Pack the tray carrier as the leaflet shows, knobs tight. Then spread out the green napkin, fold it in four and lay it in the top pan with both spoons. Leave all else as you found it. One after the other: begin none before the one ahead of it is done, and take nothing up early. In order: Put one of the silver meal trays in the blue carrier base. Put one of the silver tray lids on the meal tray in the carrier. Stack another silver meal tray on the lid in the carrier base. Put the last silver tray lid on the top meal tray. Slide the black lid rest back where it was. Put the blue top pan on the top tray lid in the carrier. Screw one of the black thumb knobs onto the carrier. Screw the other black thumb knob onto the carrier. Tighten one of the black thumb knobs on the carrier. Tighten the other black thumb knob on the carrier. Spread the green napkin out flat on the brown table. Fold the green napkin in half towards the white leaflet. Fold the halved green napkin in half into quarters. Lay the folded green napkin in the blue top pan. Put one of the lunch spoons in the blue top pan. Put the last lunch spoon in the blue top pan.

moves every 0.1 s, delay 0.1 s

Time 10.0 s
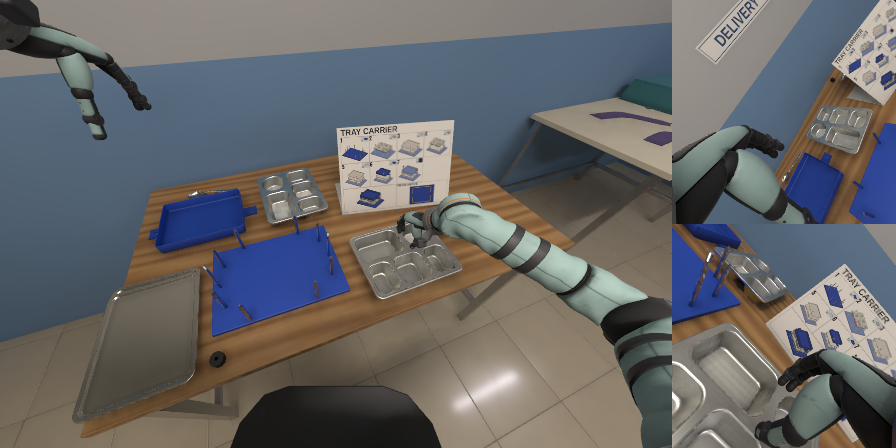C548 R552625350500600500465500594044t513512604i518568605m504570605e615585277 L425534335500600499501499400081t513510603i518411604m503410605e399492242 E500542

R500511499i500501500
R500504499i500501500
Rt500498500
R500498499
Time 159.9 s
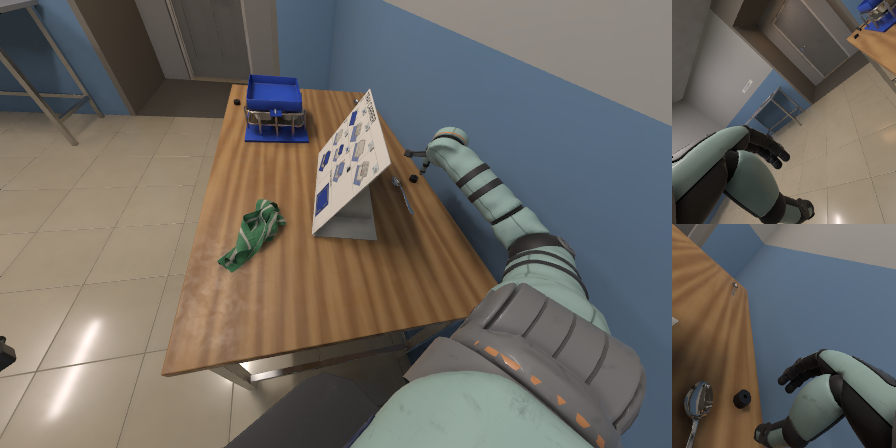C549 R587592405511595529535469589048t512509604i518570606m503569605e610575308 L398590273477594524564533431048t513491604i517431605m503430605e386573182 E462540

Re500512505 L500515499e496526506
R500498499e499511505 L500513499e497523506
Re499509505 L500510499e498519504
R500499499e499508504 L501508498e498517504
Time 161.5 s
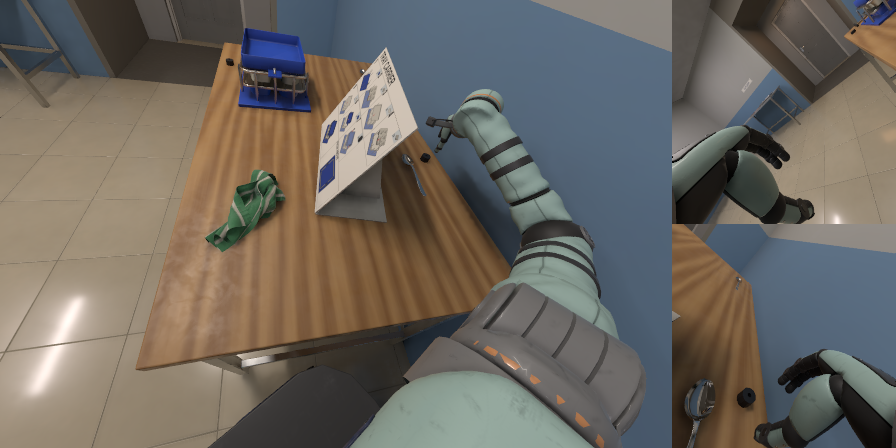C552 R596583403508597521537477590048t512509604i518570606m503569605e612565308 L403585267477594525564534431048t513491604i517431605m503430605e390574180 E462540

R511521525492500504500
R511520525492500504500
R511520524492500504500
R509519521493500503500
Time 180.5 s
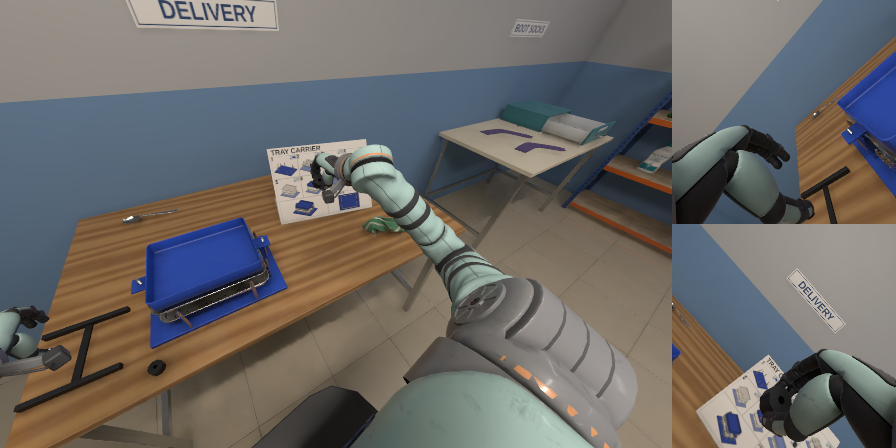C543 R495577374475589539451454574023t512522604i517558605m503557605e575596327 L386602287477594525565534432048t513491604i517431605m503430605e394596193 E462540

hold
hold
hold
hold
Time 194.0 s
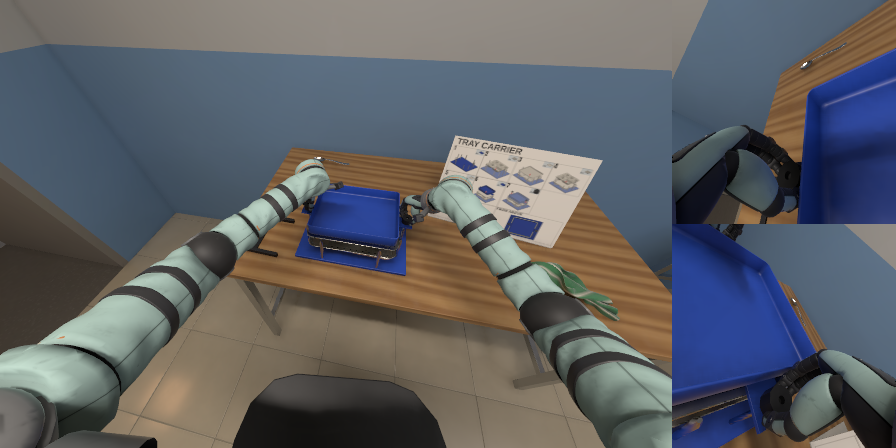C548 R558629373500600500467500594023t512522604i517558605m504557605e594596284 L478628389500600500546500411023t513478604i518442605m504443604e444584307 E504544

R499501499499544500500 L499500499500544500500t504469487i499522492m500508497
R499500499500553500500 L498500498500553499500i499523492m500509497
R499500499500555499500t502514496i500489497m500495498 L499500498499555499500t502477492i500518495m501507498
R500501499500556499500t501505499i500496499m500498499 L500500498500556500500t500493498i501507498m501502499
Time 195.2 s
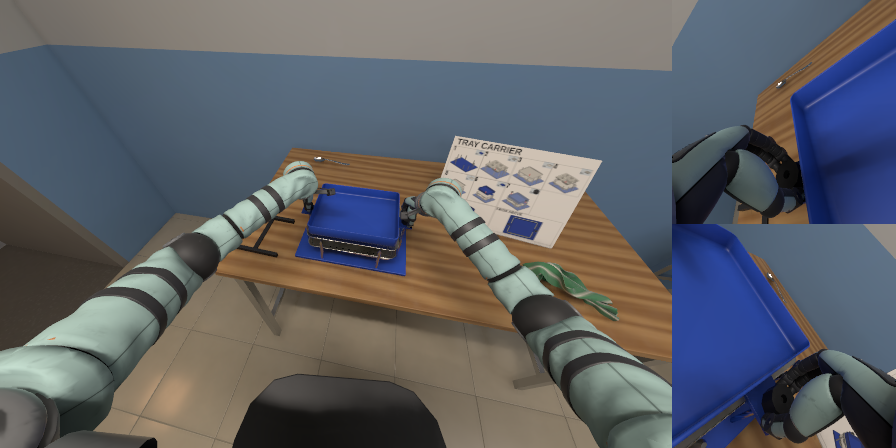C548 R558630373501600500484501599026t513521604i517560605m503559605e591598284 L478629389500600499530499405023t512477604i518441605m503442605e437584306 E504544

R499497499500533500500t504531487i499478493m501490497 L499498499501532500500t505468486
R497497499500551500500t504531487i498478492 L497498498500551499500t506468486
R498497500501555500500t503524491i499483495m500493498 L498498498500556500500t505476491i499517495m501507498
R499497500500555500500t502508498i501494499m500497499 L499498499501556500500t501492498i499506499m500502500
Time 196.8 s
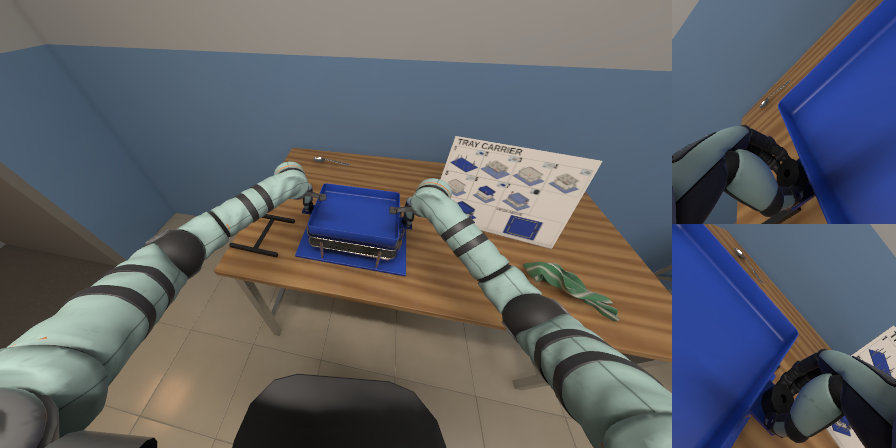C548 R558630373500600499529501596022t510523603i518558605m503557604e588599285 L478629388499600500485500401021t512475604i518440605m503443604e431582306 E504544

R500497499500548499500t502498500i500501500m500502500 L501498499500548499500t498502500i500501500m500499500
R500497499500509499500t502498500i500502500m500503500 L501498499500509499500t498503500i501500500
R500498499500467499500t502498500i500502500m500503500 L501498498500467500500t499502500i500499500m501498500
R501498498500449500500 L502498497500449500500t499502500i500498500m500497500
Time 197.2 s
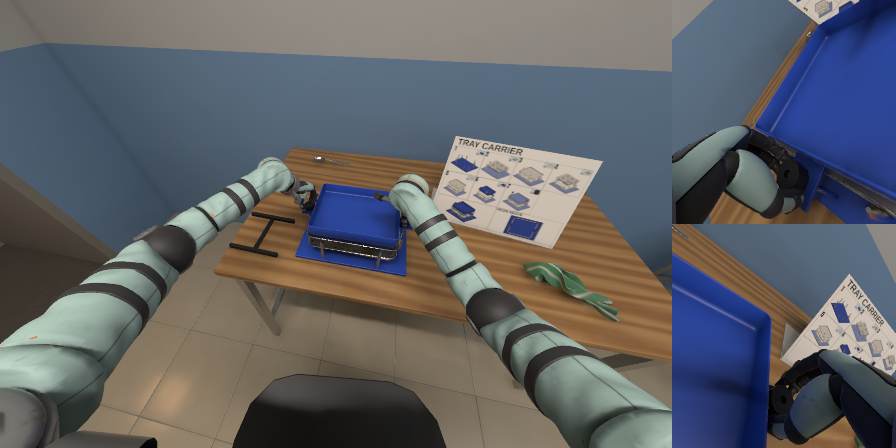C548 R558630372500600500553500585028t512520604i518561605m503560604e579600286 L478629388500600499460499408026t510479604i518439605m503441605e428580306 E504544

R502498498500445501500t501499501m501502501 L502498498501445500500t503495499i499504499m500501500
R501499499500444501500t501512498i500492499m501497500 L501498499500445500500t504482495i499513497m500507498
R500498500500452500500t503525493i499484496m501493499 L500498499500453500500t505471489i499521494m501512497
R500497500501491501500t504532486i499478492m500489496 L499498499501491501500t505468486i499522492m501511496
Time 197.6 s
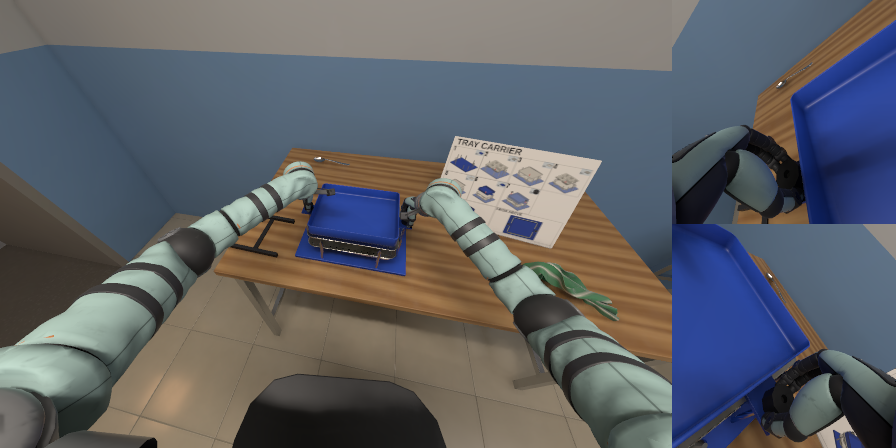C548 R558630373501600500477501597024t513522604i518559605m504559605e593596284 L478629389501600500536499407022t511477603i518441605m503443604e439582308 E504544

R499498499500532501500m500491497 L499498499500532501500i499521493
R498497499500551500500t503532485i499478492m500491497 L498498499500551500500m500509497
R498497500501555500500t502524491i499483495m500493498 L498498499500555499500t505476491i499516495m500507498
R500497500501555500500t501508498i500494499m500497499e452502516 L500498498500556500500t501492498i499506499m500502499
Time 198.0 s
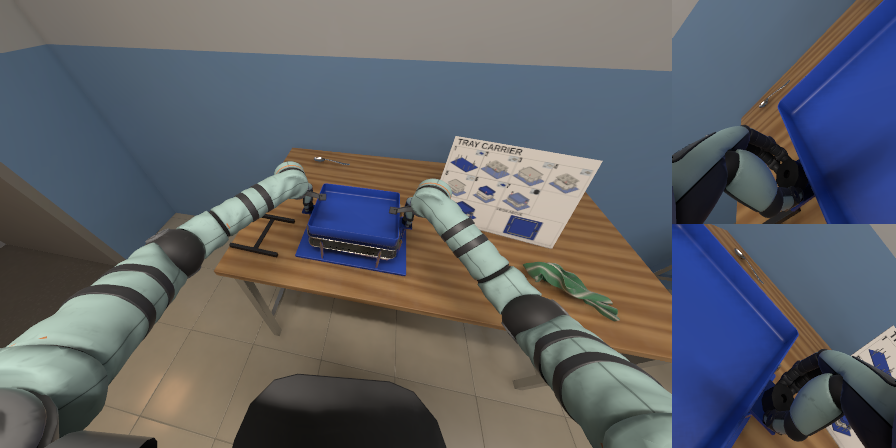C548 R558630373499600500539500592022t512523604i517559605m503558604e583600285 L478629388500600499475499403021t511476603i518440605m503443605e429581306 E504544

R501497499500547499500t502499500i500501500m501500500 L500498499500548499500t499501500i500501500m501500500
R501497499500509499500t502499500i500502500m500501500 L501498499500509499500t499502500i500500499m501499500
R500498499500468499500t501499500i500502500m500502500 L501498498500467500500t499502500i500499500m500498500
R501498498500449500500i500502500m500502500 L502498497500449500500t500502500i500498500m500497500
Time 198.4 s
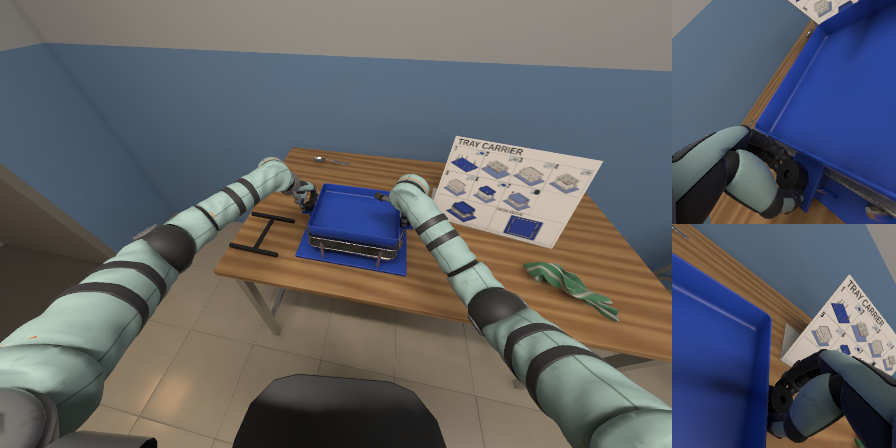C548 R558630373500600500553500585028t513520604i518561605m503559605e579600286 L478629388500600499460499408026t510478604i518439605m504441605e428580306 E504544

R501498498500444500500i500498500e548488492 L501497498501445500500t503496500i500502500m500501500
R501499499500444501500t500507499i500496499m500499500 L500498499501444500500t504482496i499512498m500507499
R501499499500452501500t501520494i500488497m500494498 L500499500501452500500t505471489i499520495m500512497e540497506
R500498499500491501500t503531488i499480494m500490497 L500498500500491501500t506469486i499521493m500511496
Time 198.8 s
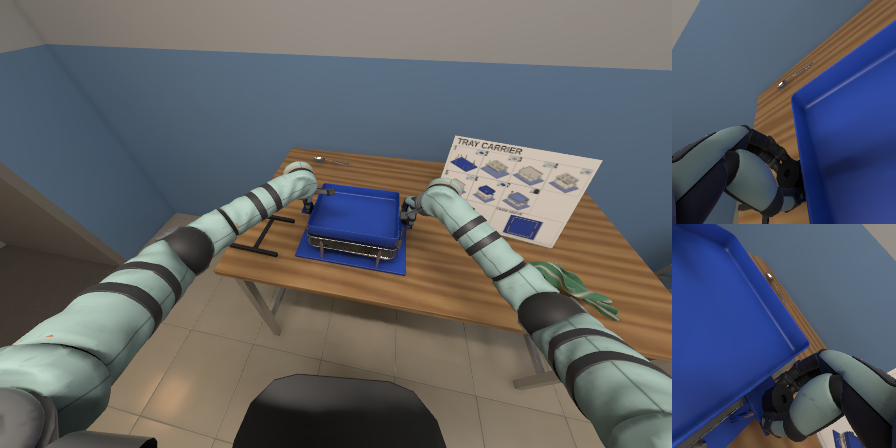C548 R558630373501600500484500599026t513522604i518560605m503560605e593596284 L478629388501600500530500405023t510476604i518440605m503442605e435582308 E504544

R499497500500532501500t503531486i499479493m501489497 L499498499500533501500t507467485i499521493m500510496
R498497500500551500500t503531486i499478492 L498498499500551500500t507469486i499520493
R498497500500555500500t502524491i500483495m501493498 L499498499500555499500t505477492i499515496m501507498
R500497500501555500500t501509498i500494499m500498499 L500498499500556499500t501492498i500506499m501502499
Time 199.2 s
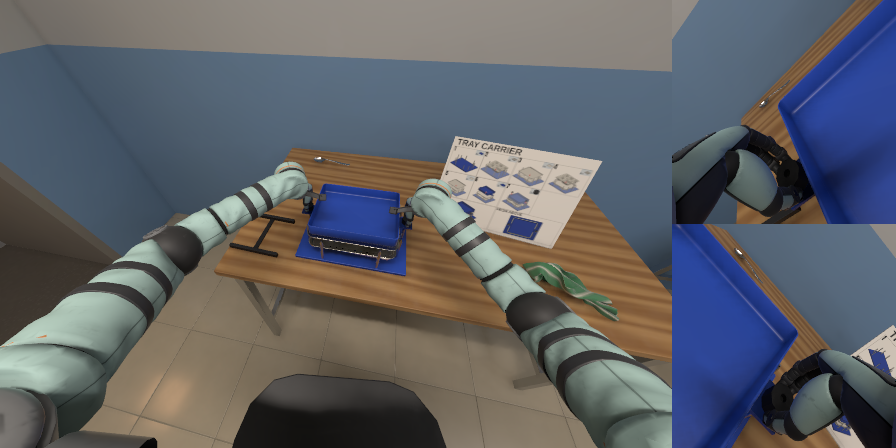C548 R558630373499600499539501592022t512523604i518559605m504557604e585599286 L478629389500600499475499403021t510475604i518440605m503443605e428580307 E504544

R500497499501547499500t502500500i500501500m499500500 L501498499500548500500t499501500i500501500m500499500
R500498499500508499500t502500500i499503500m499502500 L501498499501509500500t499502500i500499500m500499500
R501498499500467499500t502499500i499503500m500502500 L502498498500467499500t500502500i500499500m500499500
R502498498500449500500m500502499 L502498497500449500500t500502500i500498500m500498500
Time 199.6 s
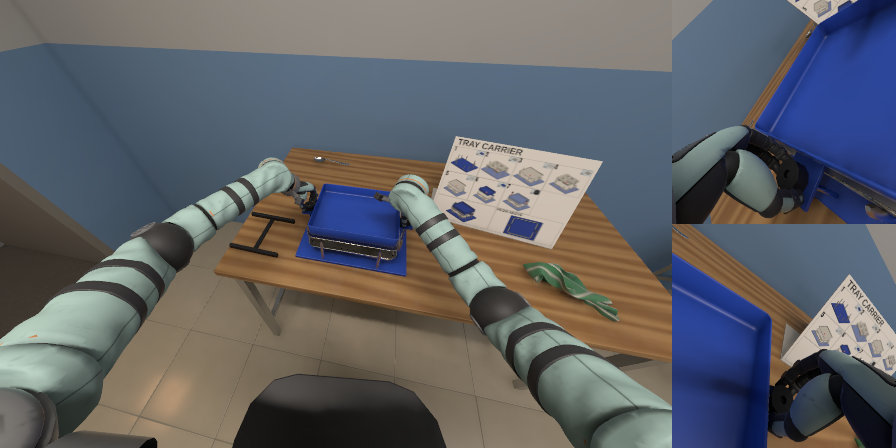C548 R558630373500600500553500585028t513520605i517561605m503559605e580599286 L478629388500600499460499408026t509478604i518438605m503441605e427579307 E504544

R501499498499445500500t500501500i500498501m501501501 L502497498500445500500t504495500i499504500m501501500
R501498499500444500500i500496500m501501501 L500497500501444500500t505482495i499513497m501507498
R501498500500452501500t499500500i500495500m500501501 L499498500501452501500t506470488i499521493m501512496
R500498499500490501500t500506499i500496499m500498500 L499498499501491501500t505466485i499522493m500512496e509497503
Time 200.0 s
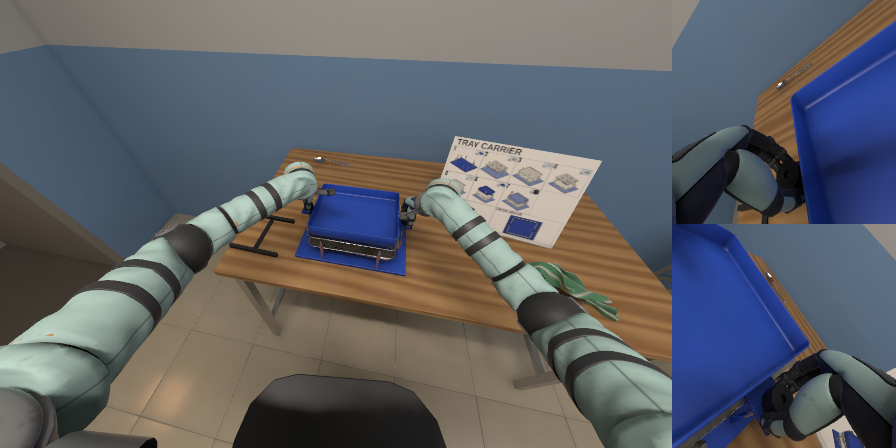C548 R558630373501600500477501597028t513520605i517560606m504561605e595594284 L478629389500600500537500407024t511478604i518440605m504442605e438580308 E504544

R499498499500531501500t501519494i500488497m500494498 L499498499500532500500
R497497499500551500500t503531488i500480494m500490497 L498498499500551500500
R498497499501555499500t503525491i499483495m500493498 L498498499500555500500t504475490i499516495m501508497
R499497500501555499500t503507499i499495499m500499500e453504515 L499498499500556500500t501492498i499506499m500503499
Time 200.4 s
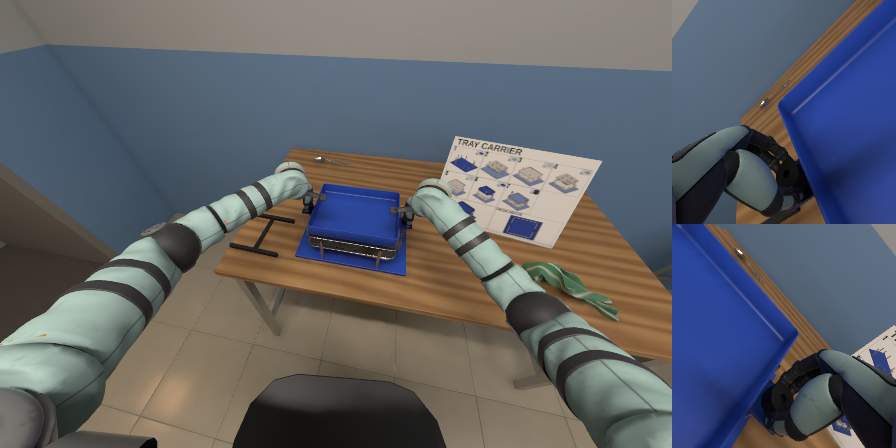C548 R558630373500600499539501592022t510523604i519559605m503557604e585599286 L478629388499600499475499403023t511476604i519440605m503442605e428579307 E504544

R500497500501548499500t503497501i499501500m500503501 L500498499500549499500t499501500i500501500m500500499
R500497499500510499500t503497500i500503500m500504500 L501497499501510499500t499502500i500500499m500499500
R500498499500469500500t502498500i500503500m500504500 L501498499501470499500t499502500i500499500m500499500
R502498498500450500500t501498500i500503500m500503500 L502498498500451500500t500502500i500498500m500498500
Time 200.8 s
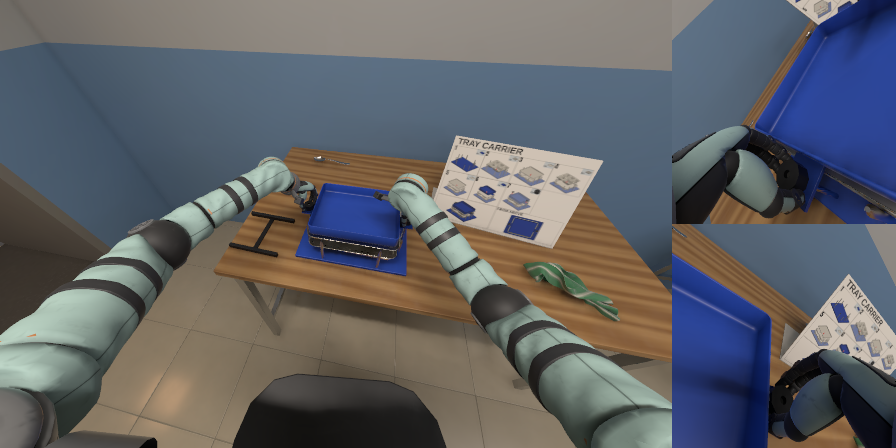C548 R558629373500600500554500584029t512519604i518561605m503561605e581599287 L478629388500600500459500409028t510479604i519438605m503440605e426577307 E504544

R502498497500445500500t501501500i500498500m500498500 L502497498500446500500t503496500i499502500m501501500
R501499498500445501500i500495500m500496500 L501497499500445500500t504482496i499511498m501505499
R500499500500447501500t501501500m500495500 L500498500500447500500t505471489i499519495m501510497
R500497501500466501500t500504499i500497499m500499500 L500498499501465501500t505468485i499521493m500510496
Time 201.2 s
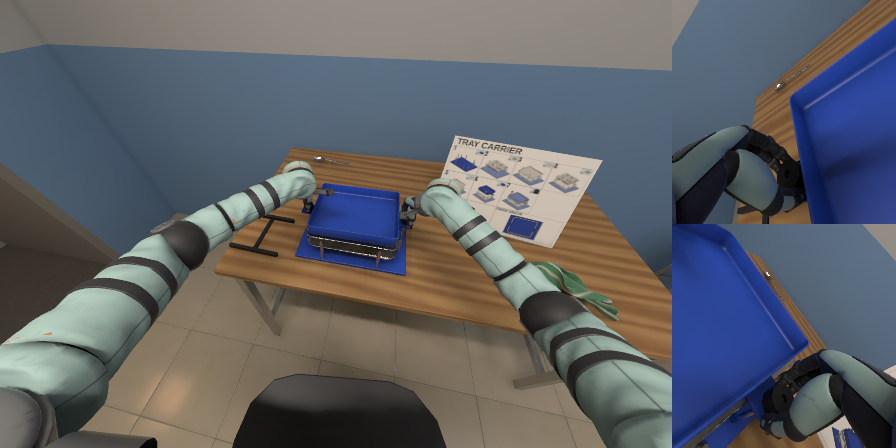C548 R558630373501600500475500597027t513520604i518560606m503559605e596594284 L478629389501600500538499407023t510477604i519441605m504443604e438579309 E504544

R500497500501487501500t501517495i500489497m501496498 Lt506468485
Rt503529489i499482494m501493497 L498498499500497500500t507468485i498520493m500510497
Rt503533486i499479493m501491497 Lt508470487i498519494
R498497499t503531487i499478492 Lt507472489i498517495m501508498
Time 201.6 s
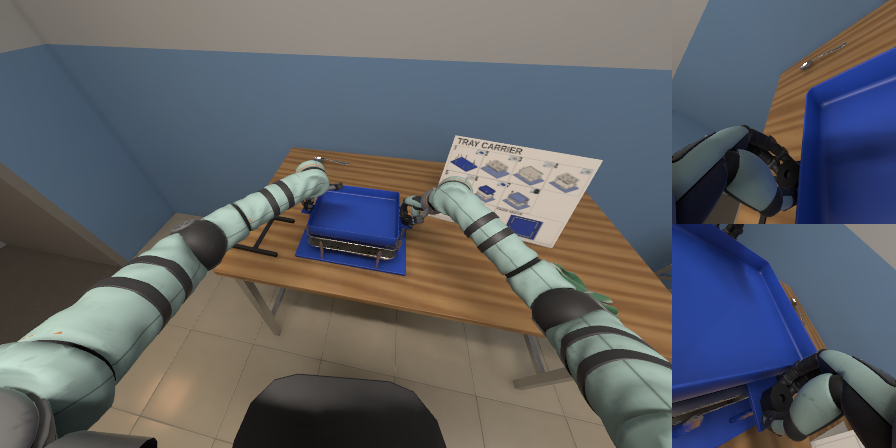C548 R558630373500600501465499594023t513523604i518559605m504557604e597593284 L478629388500600500548500412021t510476604i519441605m503443604e441579309 E504544

R498497499500503500500t504531486i499477492m500490497 L499498499500503500500t506476491i498514496m501506498
R498498499499521500500t504530487i499478492 L499498500499521500500t505481493i499511497m500505498e482496500
R498498499499542500500t504527489i499480493m500492497 L499499500499543500500t505483495i499510498m500504499
R498498499500552500500t504525491i499483495m501493498 L499499499500553499500t504485495i499509498m500503499
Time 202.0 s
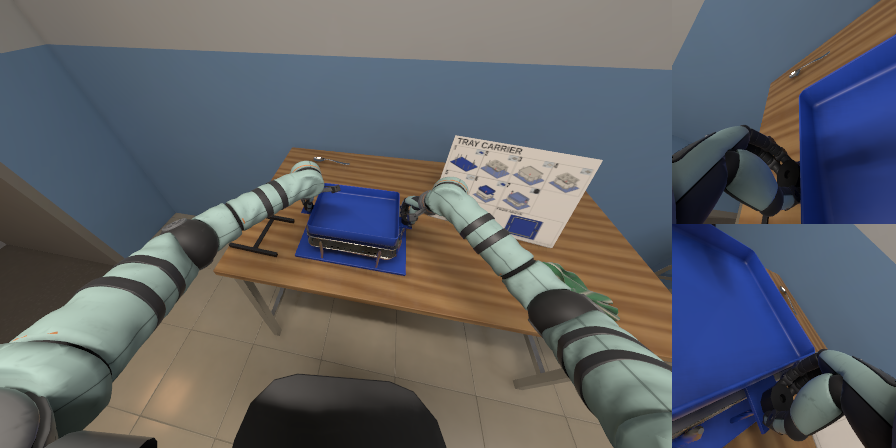C548 R558629373500600499496501600022t512523604i518559605m503557605e594595285 L478629388499600500518500402022t512477604i518440605m503443605e433578309 E504544

R499498500500555499500t503519494i499487496m501495498 L499499499500555499500t503487496i499507498
R499498500500555499500t502507498i500495499m500498499 L500499499500555499500t500495499i500503499m500501499
R500498499501551499500t501500500i500501500m499500500 L501498499500550499500t499501500i501501500m501500500
R500498499501517499500t501500500i500502500m500501500e484497506 L501498499500516500500t499502500i501500500m500499500
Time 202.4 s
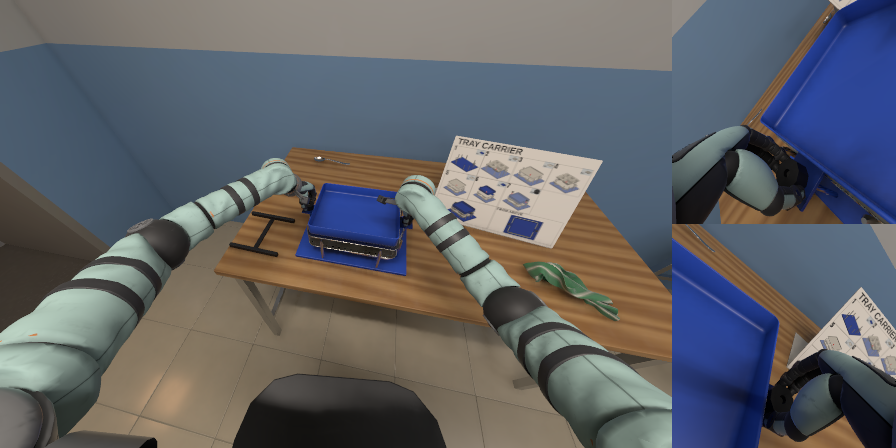C548 R558629373499600500569501572025t510521604i518559605m503557605e576598289 L478629388500600499442499419024t512477604i518438605m503442605e427577308 E504544

R500498499500475499500t501500500i500502500m500502500 L502498498500475500500t499502500i500499500m500499500
R502498498500452500500t501499500i500502500m500502500 L502498497500453501500t499502500i500498500m500498500
R502498497500446500500t502501500i500499500m501501500 L501498498501446501500t502500500i499500500
R501499498500445500500i500496500 L500498500501445500500t503486497i499510499m501505499
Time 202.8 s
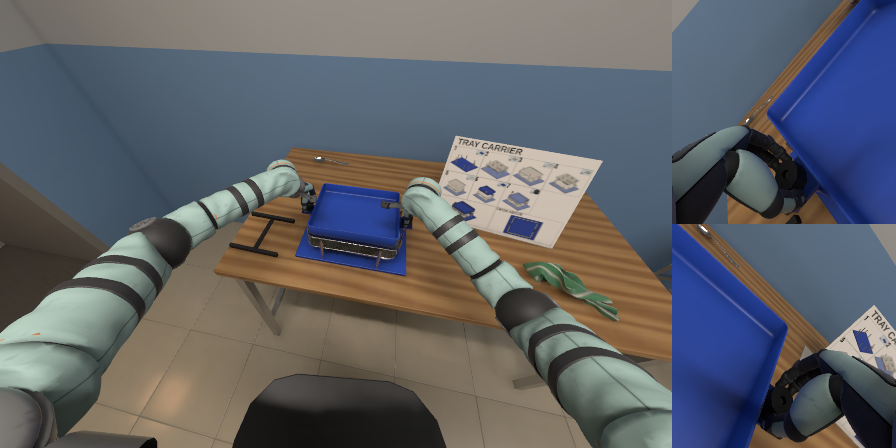C548 R558629373500600500520500598029t512519604i518561605m503560605e590596286 L478629388500600499494499400029t511479604i518437605m503439605e429577308 E504544

R501499499500446501500t501501500 L499498500501446500500t504474491i499519495m501510497
R501498500500477501500t501509498i500496499m500498499 L499498500501477501500t504468486i500522493m501512496e521498504
R500498499500522501500t502521493i499488496m500493498 L499497499501522502500m500510497
R498498498500547500500t503532487i499480494m500489497 L498497499500548501500t506468485m500510497
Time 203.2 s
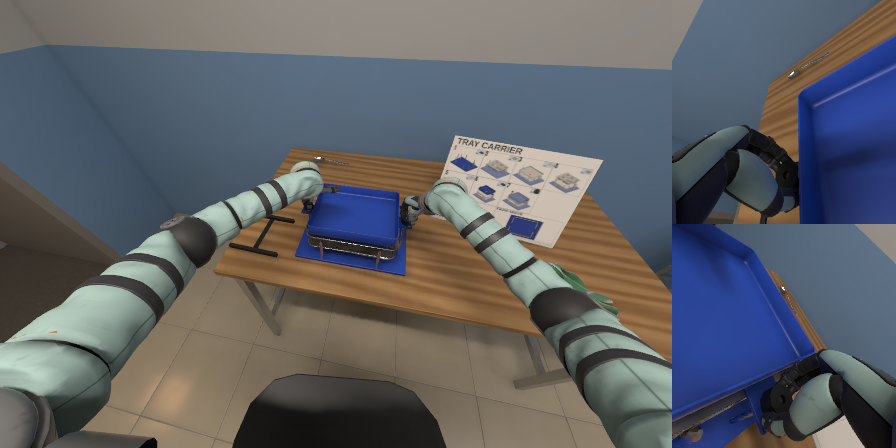C548 R558630372500600499492501600024t512522604i518559605m504558604e594594285 L478629388500600500522500402022t510476604i519441605m504442604e433577309 E504544

R498497500501554499500t504529488i499481494m500492497 L498498499500555500500t506471488i498518494m500509497
R499497500501555499500t502513497i500491498m500497499 L499498499500555500500t503487496i499508498m500504499
R500497500500554500500t502499500i500501500m500501500 L499498499500553500500t499501500i500501500m501500500
R500497499500525499500t502498500i500502500m500502500e475496510 L500497499501525499500t499502500i501500500m501499500
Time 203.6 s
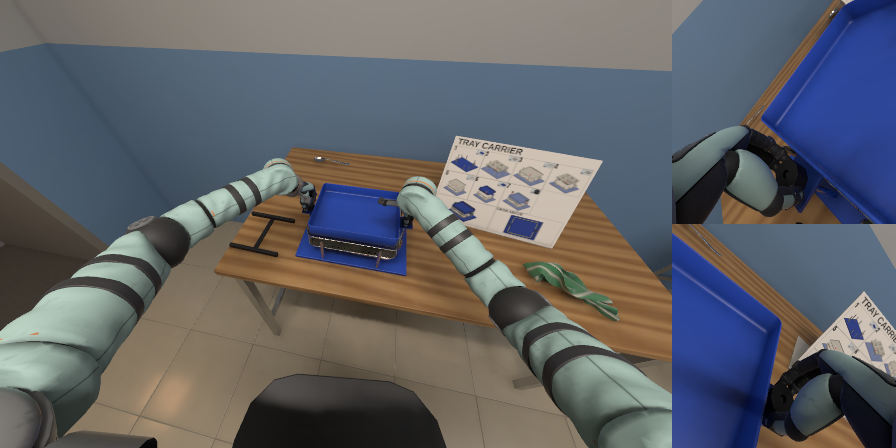C548 R558630373499600500560501580023t511522604i518558605m503557604e583598287 L478629388499600499452499412023t512476604i518440605m503442605e427576308 E504544

R500497498500482499500t502498500i500503500m500503500 L501497499501482499500t499502500i500499500m500498500
R501497498500456500500i500502500 L501498497500456501500t499501500i500498500m500497500
R502499498500447500500m501501500 L502498497500447501500t500501500i500498500
R502499499500445500500t500503500i500496500m500501501 L501498499501445500500t503501500i499500500m500500501e529500506
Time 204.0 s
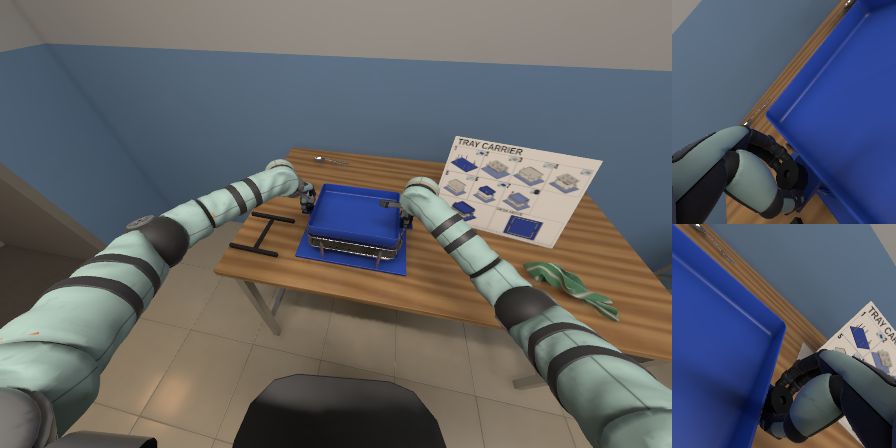C548 R558630373501600499524500597029t512519604i518562605m503561604e590596286 L478629388500600499490499401029t510479604i519437605m504438605e428576309 E504544

R501499499500444501500 L499498500501444501500t503488497i499509498m500505499
R500498499501469501500i500496500 L499498500501469501500t504475492i499517496m500509497
R500497500501514501500t501506499m500498500 L500498499500514501500t505467486i499521493m500511496
R499498499500544500500t502519494i499488497m500493498 L498498499500545500500
